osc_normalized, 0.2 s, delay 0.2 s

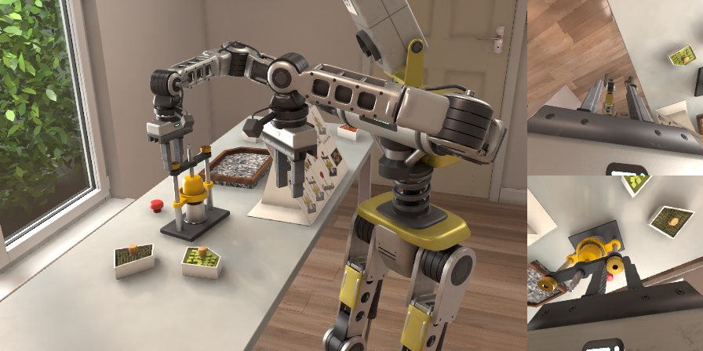R 461 -362 1089, 0 0 -100, 95 31 0, 29. L 459 119 1198, 0 0 -100, -10 -99 0, 43. Base. Camera 1037 876 1633, -52 -76 -40, -82 58 -3

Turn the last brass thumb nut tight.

[0.000, 0.000, -0.002, 0.005, -0.002, -0.669, 1.00, 0.000, 0.000, 0.000, 0.000, 0.000, 0.000, 0.22, 0.000, 0.000, 0.000]
